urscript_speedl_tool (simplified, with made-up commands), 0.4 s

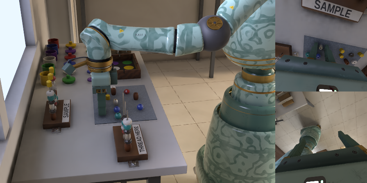R 128 243 1639, 0 100 0, -2 0 100, 110. L -103 503 915, -1 100 0, -14 0 99, 23. Camera 520, 0 44 90, 100 1 0

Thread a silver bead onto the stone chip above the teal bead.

right: speedl(in_tool([0.000, 0.000, 0.000, 0.00, 0.00, 0.00]), a=5)
right: rq_move(0)
left: speedl(in_tool([0.000, -0.001, 0.000, 0.01, 0.02, -0.02]), a=5)
left: rq_move(244)
